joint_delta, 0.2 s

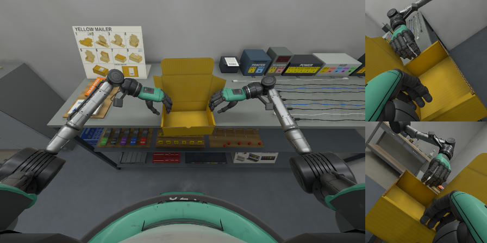R joints 34 29 -15 73 97 -91 -82, 489 -161 928, 0 47 -88, -4 88 47, 31, tips 15 24 124, 21 69 126, 4 71 125, -12 69 121, -27 72 109. L joints 37 35 -32 94 87 -77 -54, 466 91 941, 0 -21 -98, -9 97 -21, 30, tips 15 -24 124, 21 -69 125, 4 -69 125, -13 -70 121, -28 -72 109. Torso joints 313. Base. Head 0 50. Camera 97 0 1361, 60 0 -80, 0 -100 0

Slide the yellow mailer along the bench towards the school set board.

R505495485482481505498496t500500500i500498500m500494502r500501500l500499500 L507493497484500498493499t500501500i500500500m500500500r500500500l500500500 B500500500 E501500
